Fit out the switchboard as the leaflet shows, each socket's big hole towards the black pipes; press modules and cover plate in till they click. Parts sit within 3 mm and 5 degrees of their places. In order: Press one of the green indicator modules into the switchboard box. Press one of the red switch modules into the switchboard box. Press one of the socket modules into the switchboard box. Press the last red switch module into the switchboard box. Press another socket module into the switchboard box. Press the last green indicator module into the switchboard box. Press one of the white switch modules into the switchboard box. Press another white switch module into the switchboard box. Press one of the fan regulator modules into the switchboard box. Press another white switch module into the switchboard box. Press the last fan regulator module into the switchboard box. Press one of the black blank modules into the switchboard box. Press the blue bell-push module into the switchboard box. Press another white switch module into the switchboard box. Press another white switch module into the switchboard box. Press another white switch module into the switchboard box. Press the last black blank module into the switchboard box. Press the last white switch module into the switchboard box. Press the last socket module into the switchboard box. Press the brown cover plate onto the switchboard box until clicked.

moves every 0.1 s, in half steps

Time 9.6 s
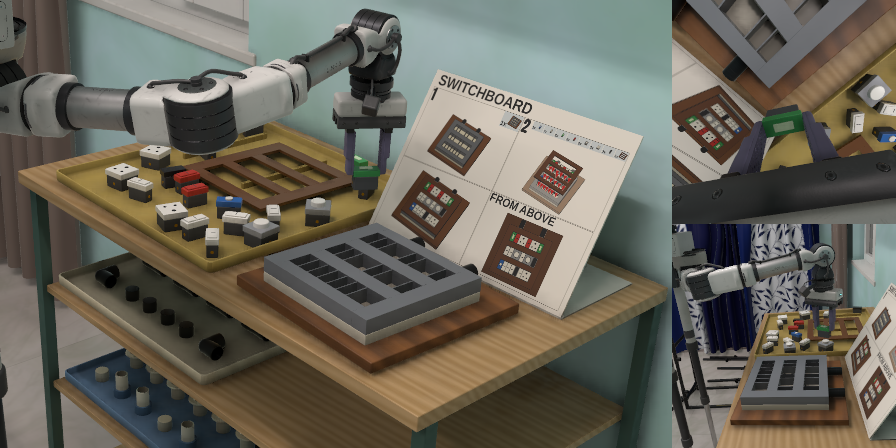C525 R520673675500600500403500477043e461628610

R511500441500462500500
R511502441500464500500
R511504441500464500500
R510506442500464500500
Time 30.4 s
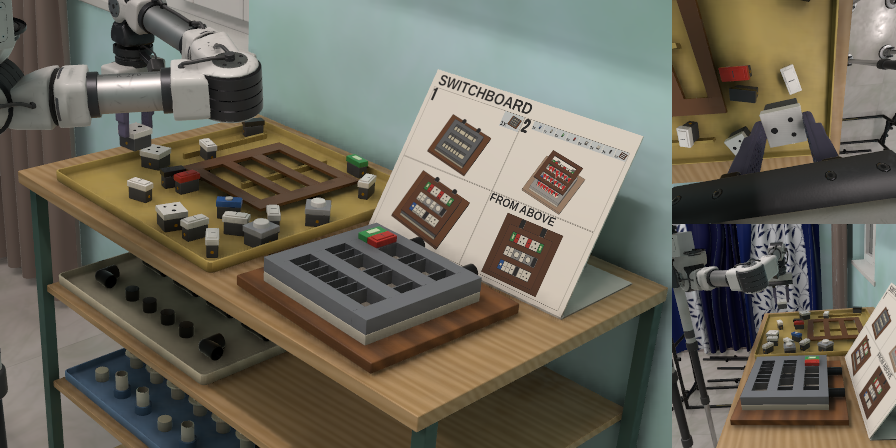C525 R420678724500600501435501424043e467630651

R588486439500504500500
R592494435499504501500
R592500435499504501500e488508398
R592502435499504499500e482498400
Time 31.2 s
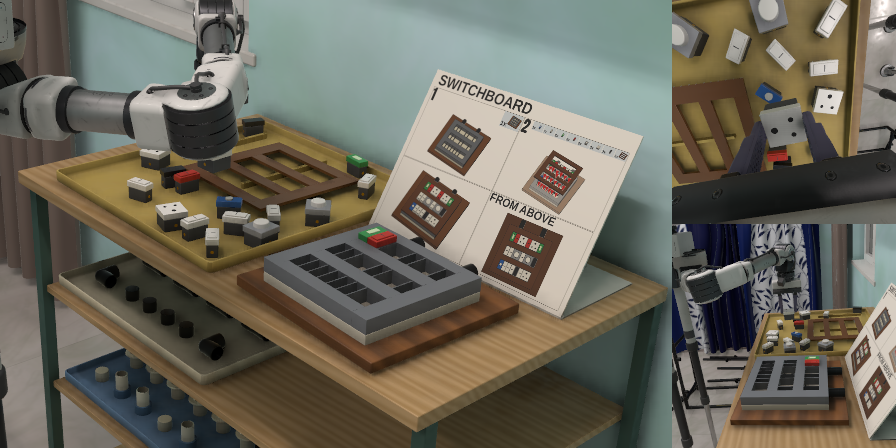C525 R458677697499600500431500427043e461630610

R594500434499504499500e473512438
R592500435499504499500e475510449
R592500435500506500500e477506456
R592502435e478502461
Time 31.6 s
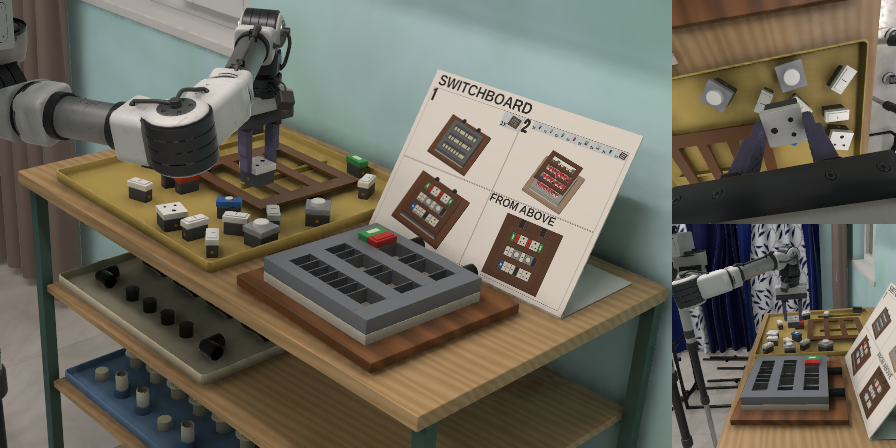C525 R478677683499600500429500430043e455632598

R592500435499504499500
R591500436499504499500
R591500436500504500500e488504481
R591502436501504499500e492498488
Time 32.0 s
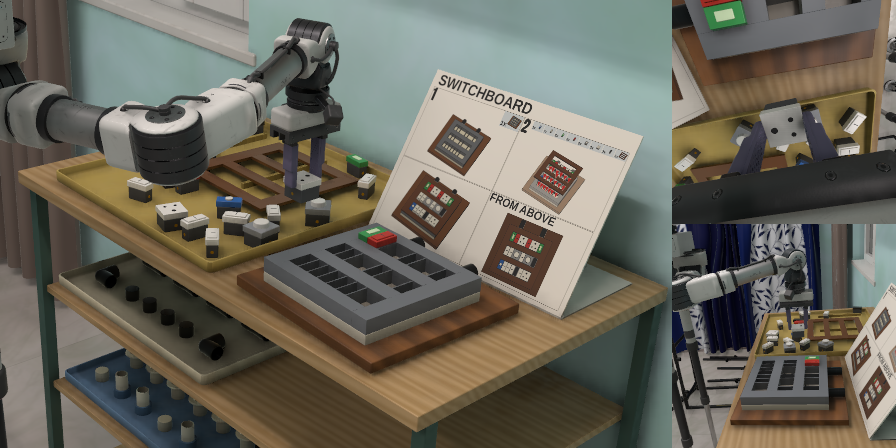C525 R497677670499600500427500432043e452633593

R591500436500504497500e497494497
R591500436499504499500e501498501
R591500436500504500500e505496509
R591502436500504500500e509496513
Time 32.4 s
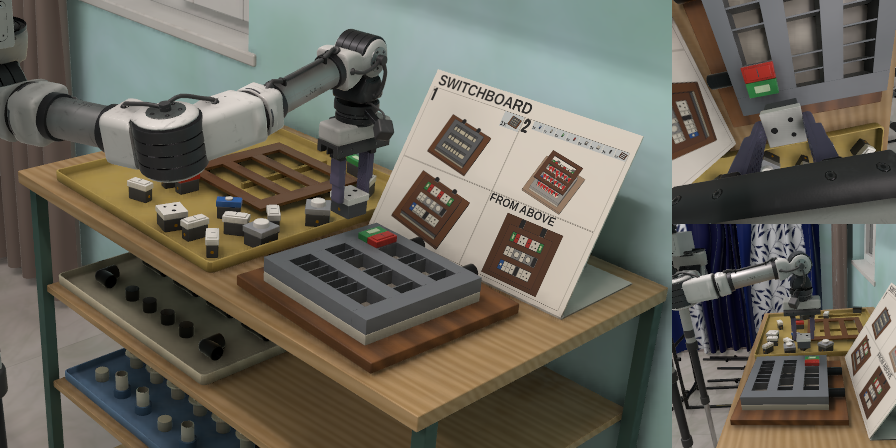C525 R516677656499600500425500434043e452632594

R588506439499504499500e513502520
R576506450499504499500e512496522
R561514458e510502520
R542512475500502497500
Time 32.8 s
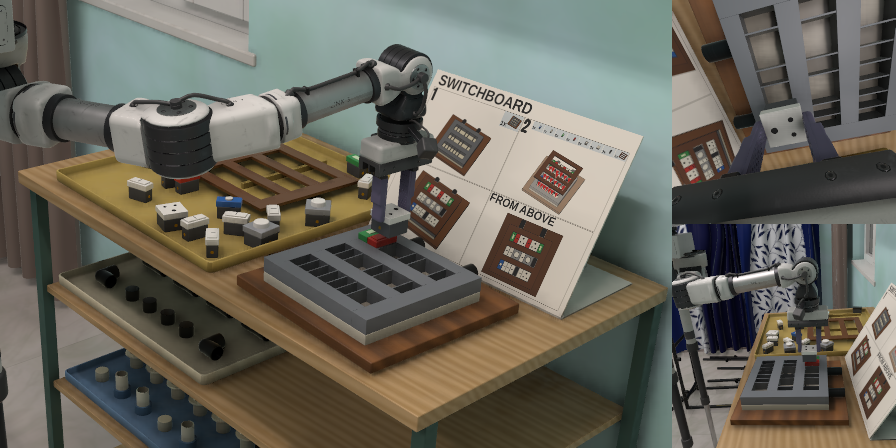C525 R531678645499600500424500436043e455632598

R525510486
R509508495
hold
hold
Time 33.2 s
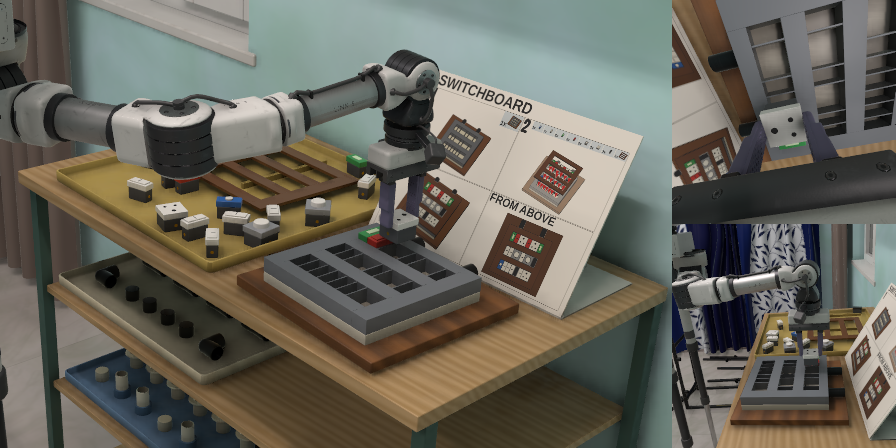C525 R533680644500600500423500436043e456633599

hold
R501508501
R501516501
R500522500
R500524500
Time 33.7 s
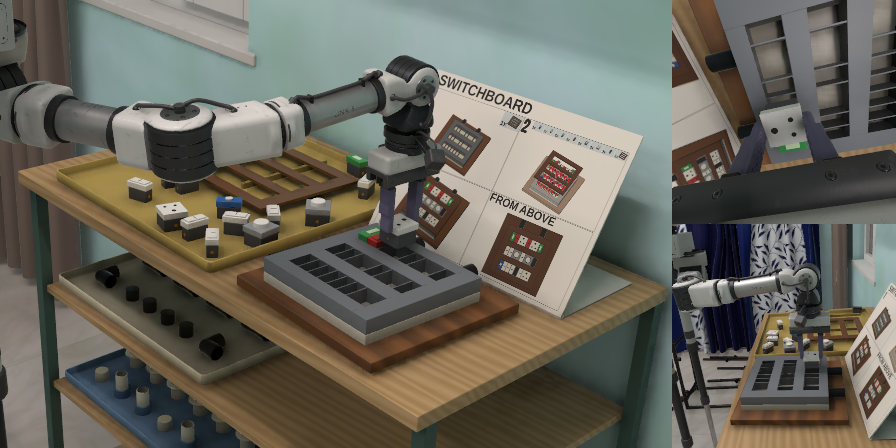C525 R533682644500600500423500436043e456634599

R500528500
R500530500
R500534500
R500534500500502500500e499514499
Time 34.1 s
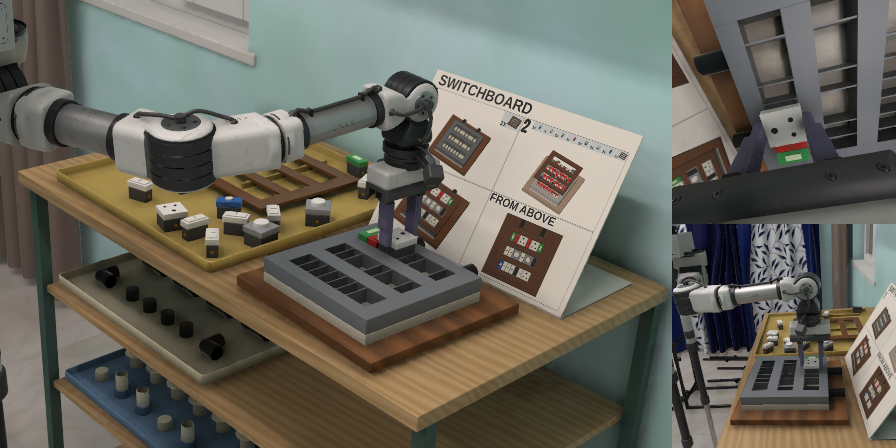C525 R533688644500600500423500436043e456638599

R500538500e499514499
R500536500e499514499
R500534500e499514499
hold
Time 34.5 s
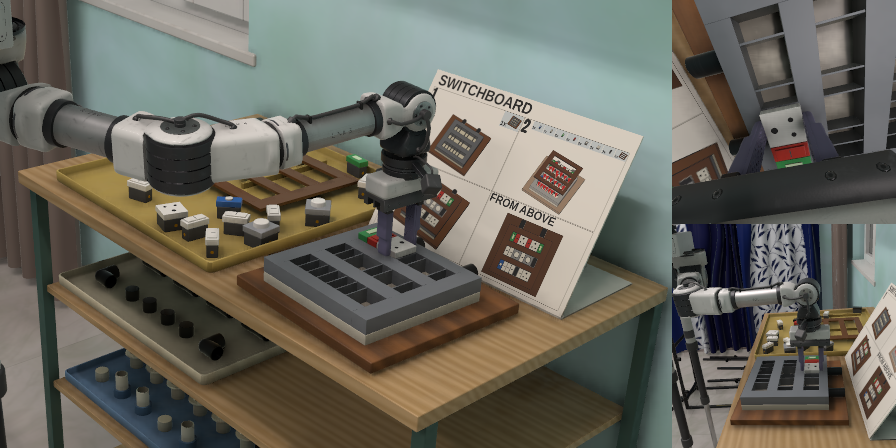C525 R533692644501600500423501436043e456639599

R500512500
R500502500
R500500500
hold
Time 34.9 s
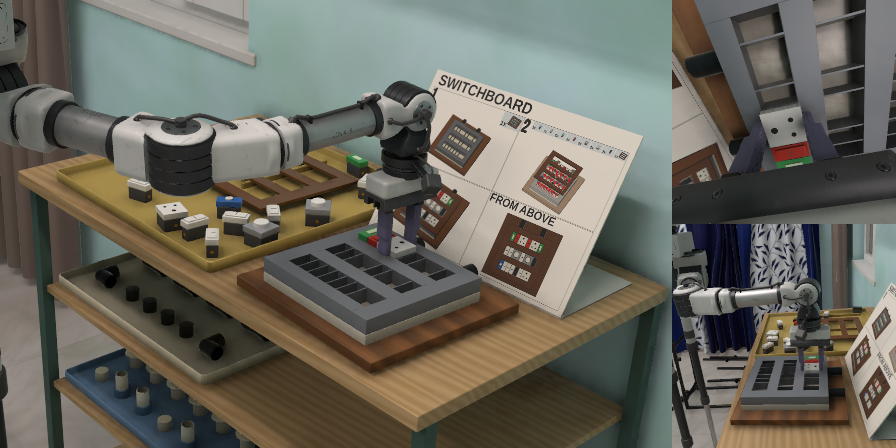C525 R533692644501600500423500437043e456639598

hold
R500500500501498501514
hold
hold
R500500500500500500500
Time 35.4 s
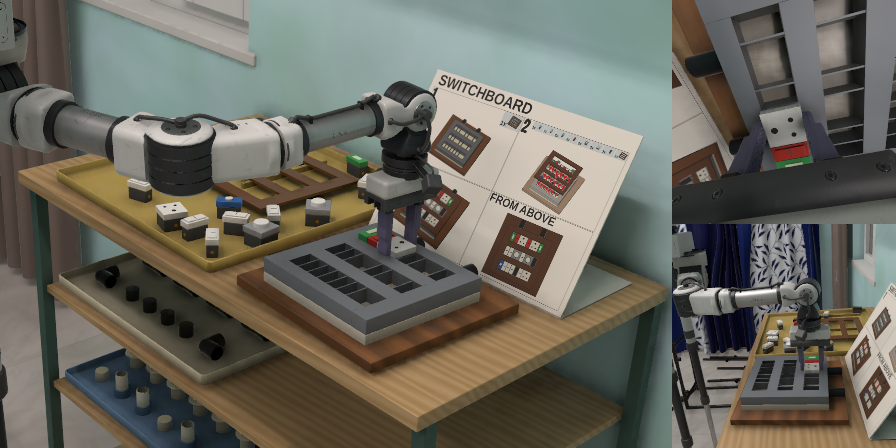C525 R533691644500600500423500436050e456639598

hold
hold
R500496500
R500486500
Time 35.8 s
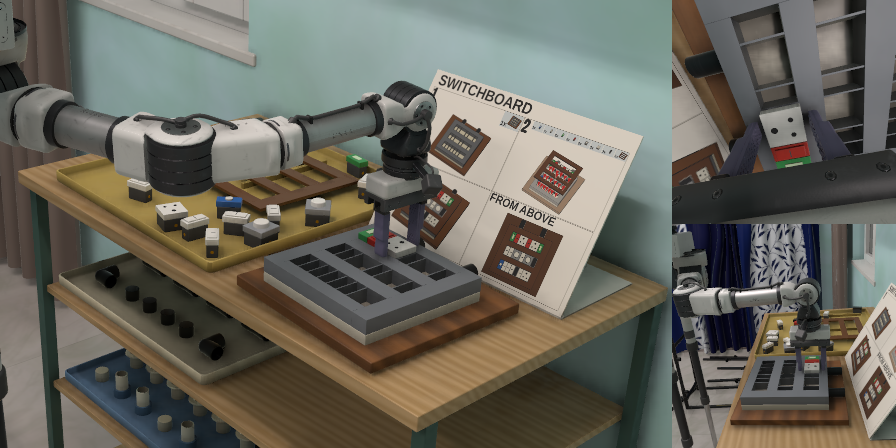C525 R533691644500600500423500436057e456639598

R497472503
R490460509
R472460526
R450468546
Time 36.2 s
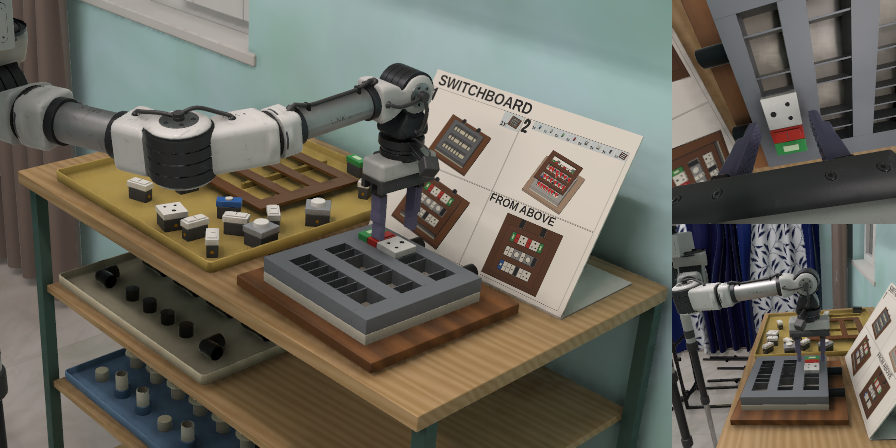C525 R530684647501600500423501436057e455636598

R431480563e491486487
R420490573
R416496577
R414498578e501502501
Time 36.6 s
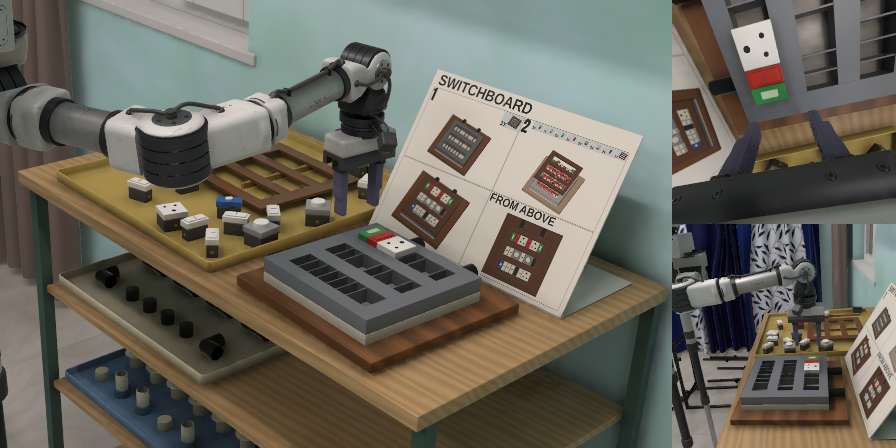C525 R514682661501600500423500436057e454635595

R414500578e507500510
R414500578500498500500e511498517
R414502578e513504520
R414500578e516500529
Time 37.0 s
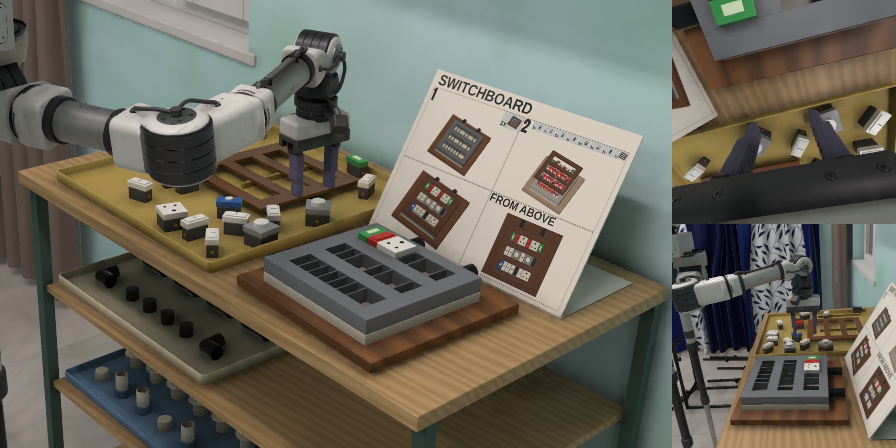C525 R496682678501600500424501436057e455635598

R414500578e520500536
R414500578e521498541
R414498578e523498549
R414500578e524496556
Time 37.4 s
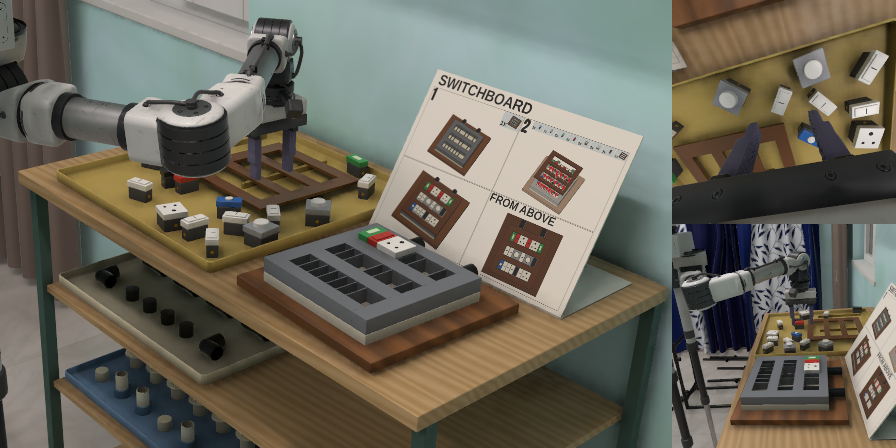C525 R478682694501600500423501436057e460634606

R414500578e524494562
R414500578e524496568
R414500578501498501500e522496575
R414500578
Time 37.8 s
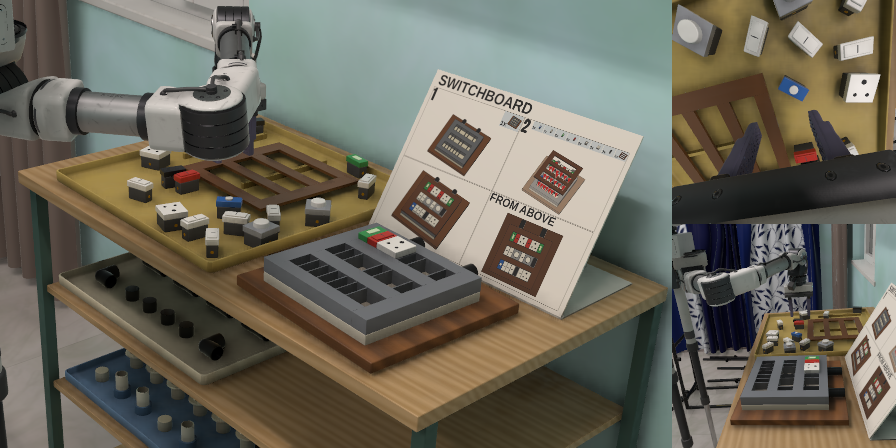C525 R460682710501600500424501435057e465633621

R414508575
R417516573
R429528562e508506577
R450540546
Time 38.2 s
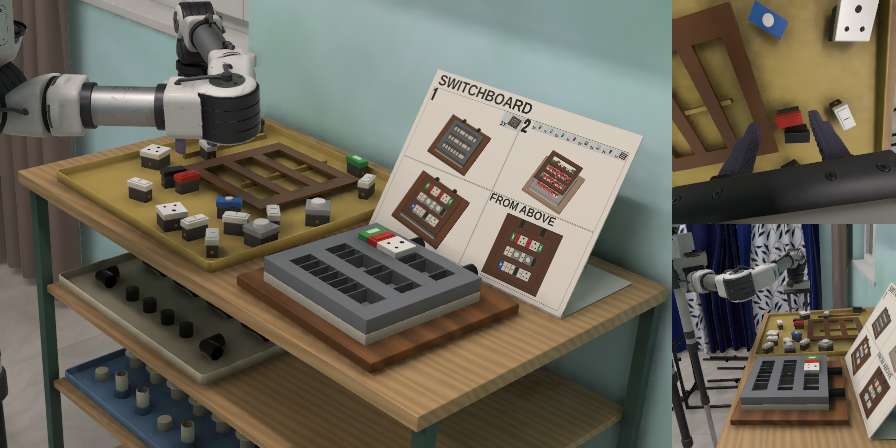C525 R444685725500600500424500435057e468634638

R472542526500500500500
R490538509
R499522501
R500510500
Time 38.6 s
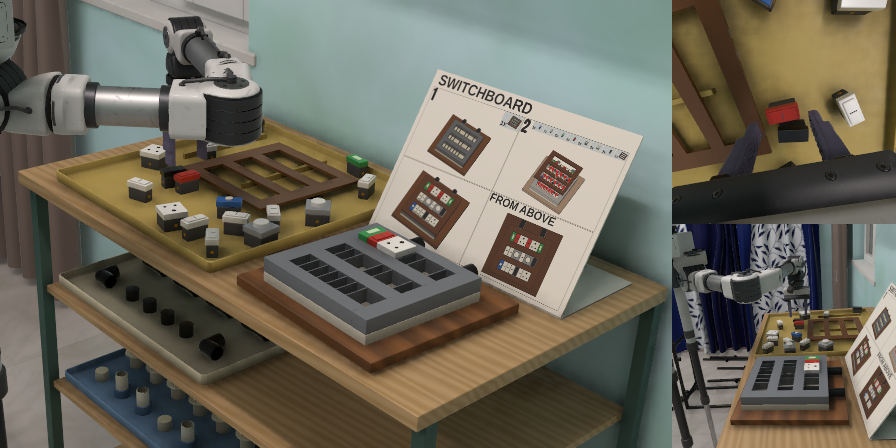C525 R440692728500600500424500435057e468637643

hold
hold
hold
R501506499
R503514500
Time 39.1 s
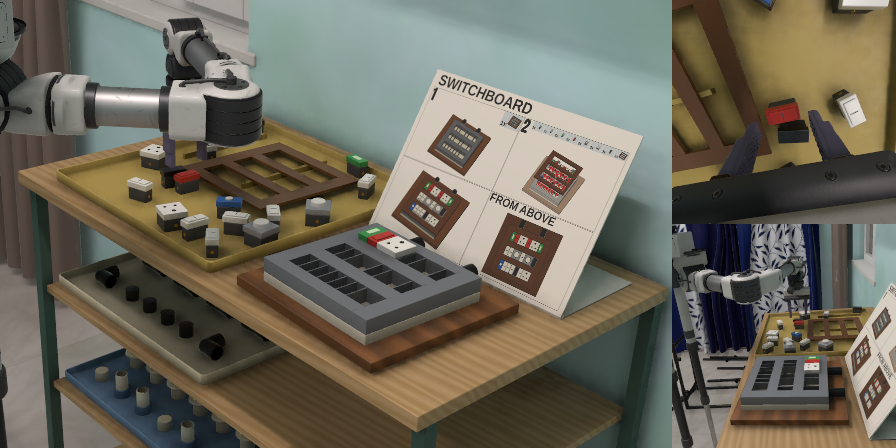C525 R440693728500600500424500435057e468638643

R501528501
R501536501
R500532500
R500520500
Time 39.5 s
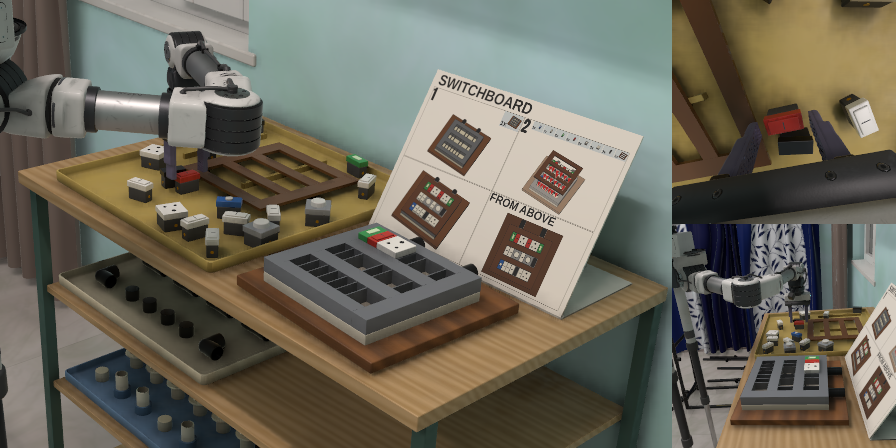C525 R440699729500600500424500435057e468641643

R500510500
R500504500
hold
R500500500500500500460
R500500500500500500460
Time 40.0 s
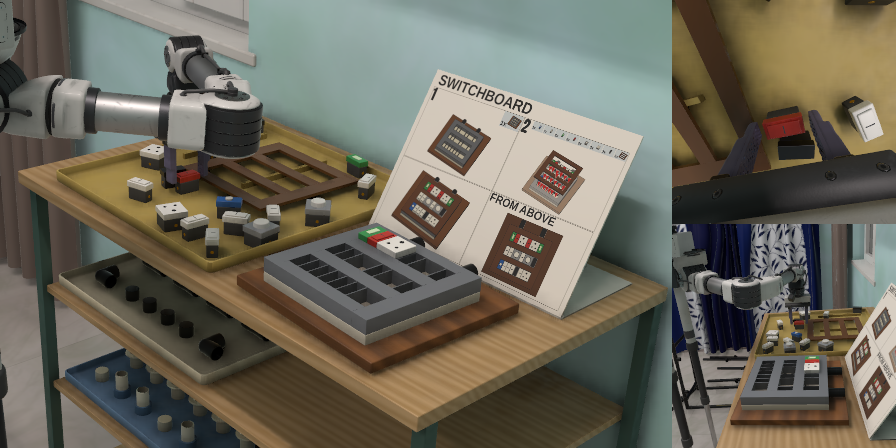C525 R440701729500600500424500435057e468642643

R500500500500500500460
hold
R500500500500500500460
R500500500500500500490
R500498500500500500490
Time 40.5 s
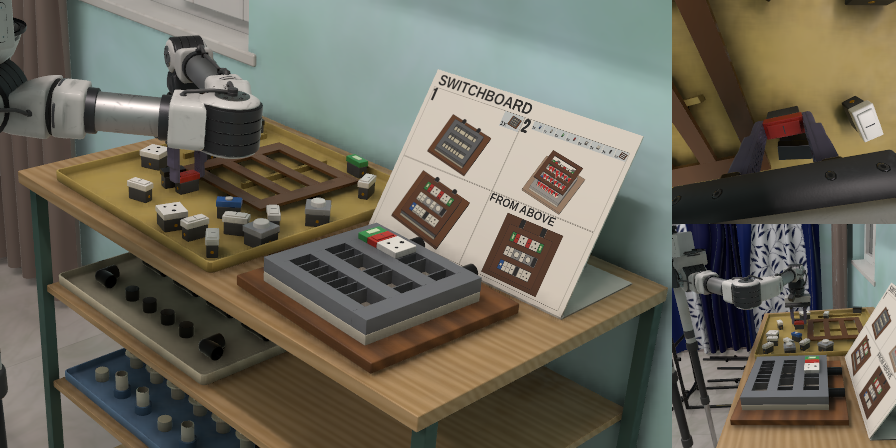C525 R440701729500600500424500435043e468642643

R500490500500500500490
R500478500e501482499
R499458499e501472499
R501440499e501466501
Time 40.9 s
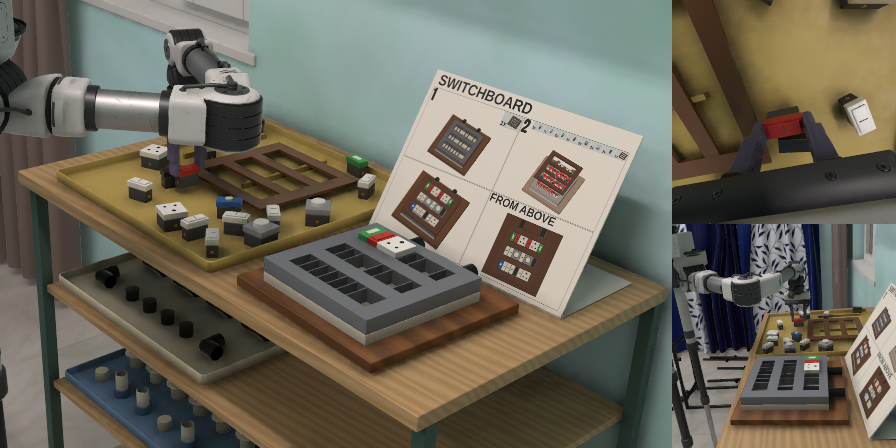C525 R440696728500600500424500435043e468639643

R506426495
R513424488
R531432472
R549450453e496476442
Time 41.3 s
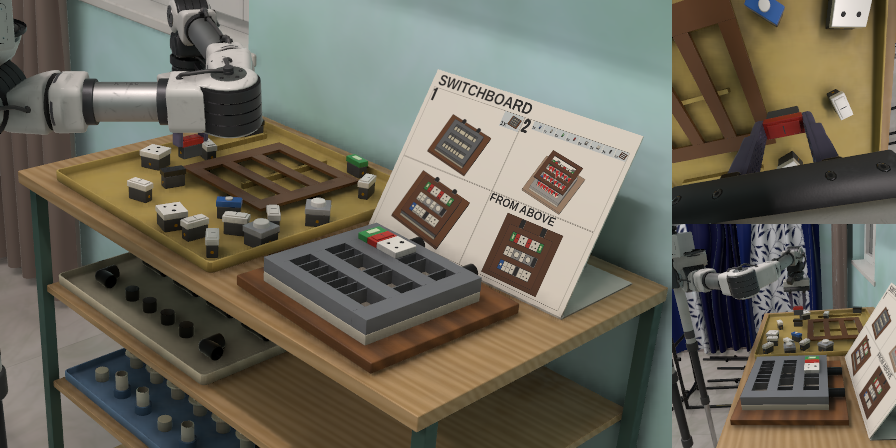C525 R443681726500600500424501435043e468632639

R566470439e492486426
R575484431e488496419
R580494427e484504417
R581498426
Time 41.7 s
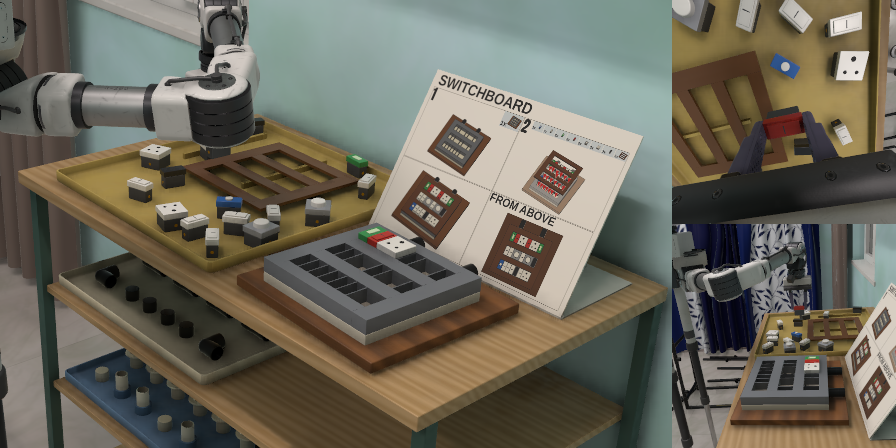C525 R458677712500600500424500435043e465631623

R583500425
R580500424e478504434
R580500424e477504439
R581500426e477502445
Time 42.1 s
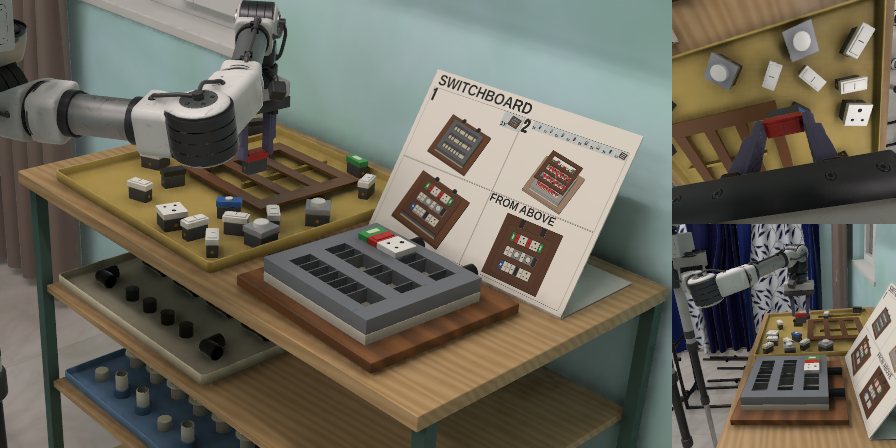C525 R475676696500600500424500435043e461633608

R581502426500502500500e478506452
R581502426e479504459
R581500426e482502465
R580500424e483502469
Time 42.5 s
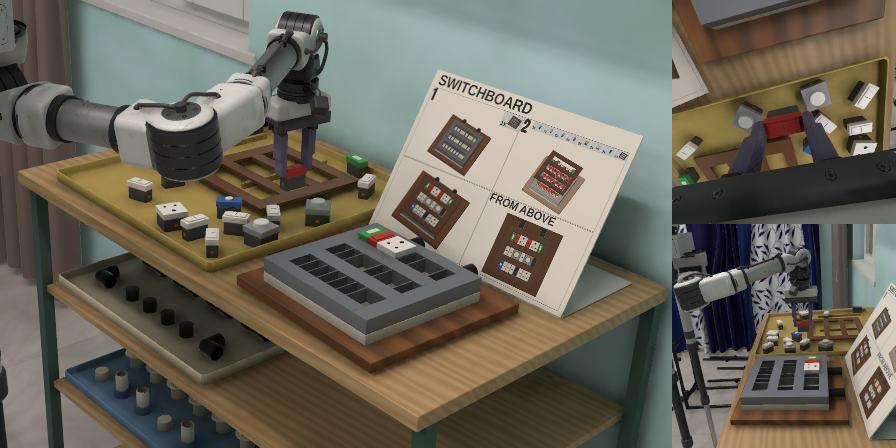C525 R492677681499600500424500436043e456634599

R580500424e486498475
R578502426e489500483
R580500427e495494491
R580500427e497496494
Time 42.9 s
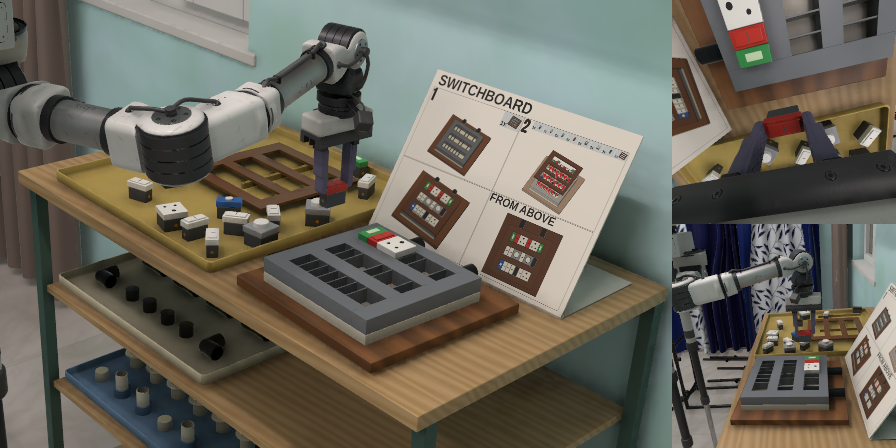C525 R509677665500600500424500436043e454633596

R581502426e499496501
R578502426e501492504
R577506427500502500500e508498512
R577500433e513496520
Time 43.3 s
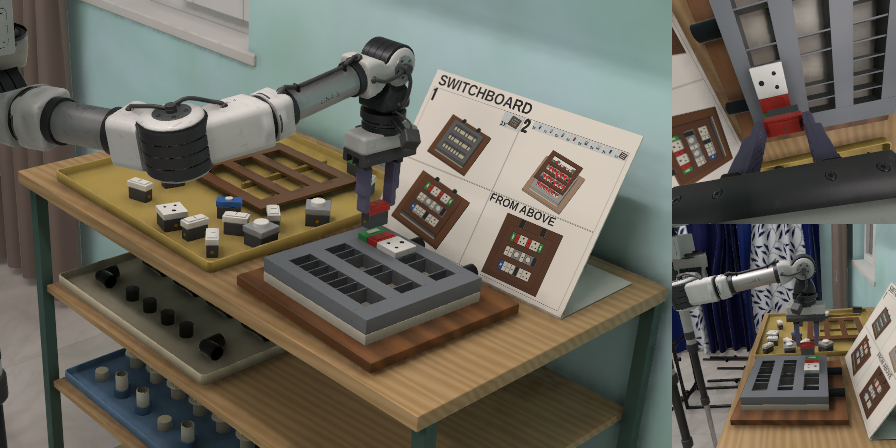C525 R526677649499600500423500436043e454633597

R565508441e515494522
R553514451
R535512470
R519514482
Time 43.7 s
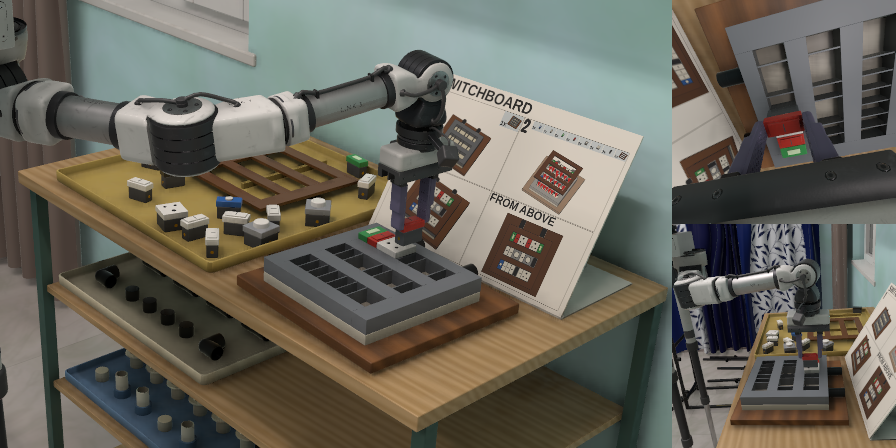C525 R538678639500600500423500436043e457632601

R507510493
hold
hold
hold
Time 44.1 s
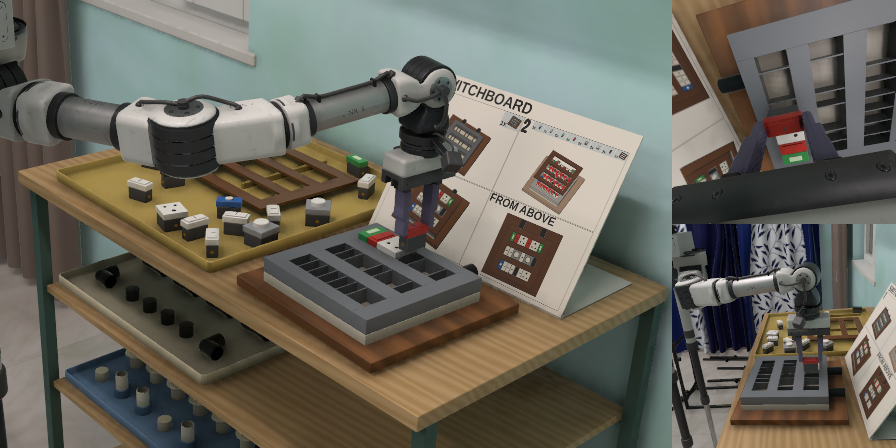C525 R538680638500600500423500436043e457633601

R500504503
R500508503
R500516503
R501522501
